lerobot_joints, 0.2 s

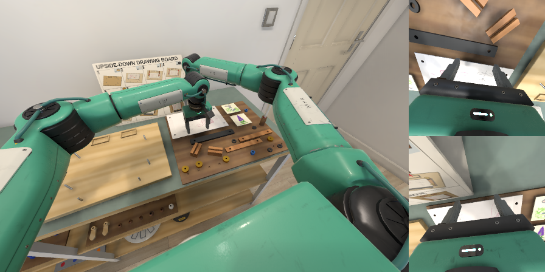R joints 95 28 -96 61 -88 84 -144, 778 -243 63, 9 0 -100, -6 -100 0, 80. L joints 94 -7 -91 73 -89 88 77, 561 -186 64, 4 -1 -100, 5 100 -1, 80. Torso joints 493. Base. Head -23 46. Camera 131 -34 485, 64 -27 -72, -39 -92 0
{"right_j1.pos": 94.6, "right_j2.pos": 28.2, "right_j3.pos": -95.8, "right_j4.pos": 60.7, "right_j5.pos": -88.0, "right_j6.pos": 84.4, "right_j7.pos": -144.2, "right_grip.pos": 73, "left_j1.pos": 93.6, "left_j2.pos": -7.5, "left_j3.pos": -91.2, "left_j4.pos": 72.7, "left_j5.pos": -88.7, "left_j6.pos": 88.4, "left_j7.pos": 77.4, "left_grip.pos": 73, "t1.pos": 493.0, "forward.pos": 0.0, "left.pos": 0.0, "turn_left.pos": 0.0, "pan.pos": -23.1, "tilt.pos": 45.7}

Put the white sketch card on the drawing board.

{"right_j1.pos": 94.6, "right_j2.pos": 28.0, "right_j3.pos": -95.7, "right_j4.pos": 60.6, "right_j5.pos": -87.9, "right_j6.pos": 84.5, "right_j7.pos": -144.1, "right_grip.pos": 73, "left_j1.pos": 93.6, "left_j2.pos": -7.2, "left_j3.pos": -91.2, "left_j4.pos": 73.0, "left_j5.pos": -88.7, "left_j6.pos": 88.4, "left_j7.pos": 77.4, "left_grip.pos": 73, "t1.pos": 493.0, "forward.pos": 0.0, "left.pos": 0.0, "turn_left.pos": 0.0, "pan.pos": -23.1, "tilt.pos": 45.7}
